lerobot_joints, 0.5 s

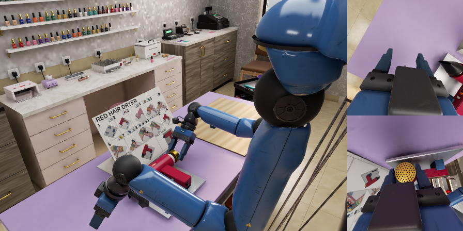R joints -2 21 76 45 -93 96, 563 -42 59, 1 71 -71, -100 0 0, 55. L joints 22 2 118 0 -90 0, 501 386 120, 46 19 -87, 38 -93 0, 67. Torso joints 723. Base. Camera -31 661 730, 57 -68 -46, -78 -63 -4
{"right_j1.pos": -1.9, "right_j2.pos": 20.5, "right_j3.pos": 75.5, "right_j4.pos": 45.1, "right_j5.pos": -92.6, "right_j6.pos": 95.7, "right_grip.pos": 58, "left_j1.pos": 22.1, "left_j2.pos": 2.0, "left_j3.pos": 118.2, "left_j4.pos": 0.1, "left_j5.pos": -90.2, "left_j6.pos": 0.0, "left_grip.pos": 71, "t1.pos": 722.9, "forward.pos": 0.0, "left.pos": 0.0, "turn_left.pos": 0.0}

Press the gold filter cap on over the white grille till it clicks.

{"right_j1.pos": -3.6, "right_j2.pos": 20.5, "right_j3.pos": 75.6, "right_j4.pos": 44.9, "right_j5.pos": -91.4, "right_j6.pos": 96.9, "right_grip.pos": 48, "left_j1.pos": 22.1, "left_j2.pos": 2.0, "left_j3.pos": 118.2, "left_j4.pos": 0.1, "left_j5.pos": -90.2, "left_j6.pos": 0.0, "left_grip.pos": 71, "t1.pos": 722.9, "forward.pos": 0.0, "left.pos": 0.0, "turn_left.pos": 0.0}
